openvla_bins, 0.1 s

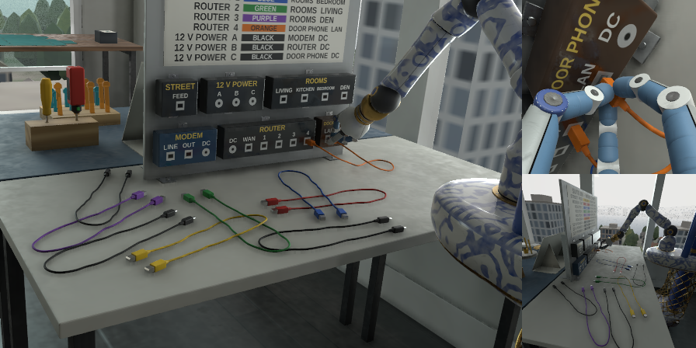R 211 -105 1706, -40 34 85, 27 93 -24, 4, tips 0 -4 143, 12 6 145, -13 6 145. Base. Camera 1315, 7 -95 -32

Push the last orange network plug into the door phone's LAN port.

127 127 130 128 128 128 26 128 128 128 128 128 128 128 128 128 128 128 128
